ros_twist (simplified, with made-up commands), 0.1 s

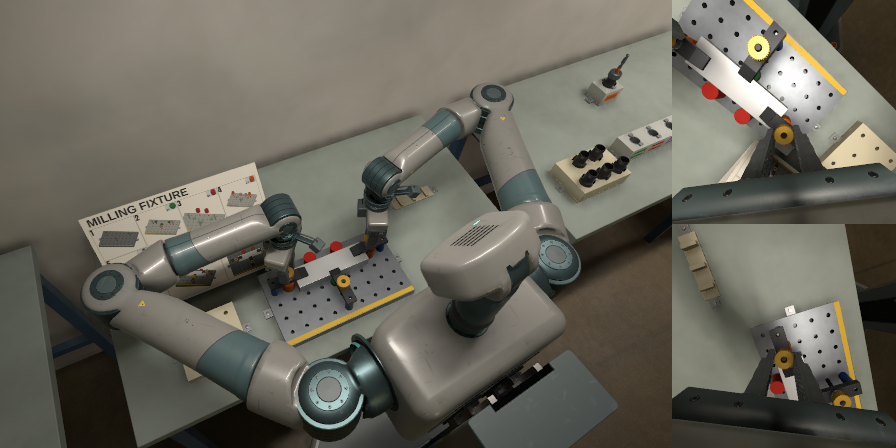R 417 -98 106, -1 0 -100, -86 51 0, 33. L 438 141 106, 0 0 -100, -70 72 0, 33. Base. Camera -58 341 1136, 45 -31 -83, -51 -86 4

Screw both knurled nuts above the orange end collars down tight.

right_twist: {linear: {x: -0.005, y: -0.003, z: 0.000}, angular: {x: -0.04, y: -0.02, z: -2.04}}
right_gripper: {position: 0.000}
left_twist: {linear: {x: 0.000, y: 0.000, z: 0.000}, angular: {x: 0.00, y: 0.00, z: -2.08}}
left_gripper: {position: 0.001}
cmd_vel: {linear: {x: 0.000, y: 0.000}, angular: {z: 0.00}}
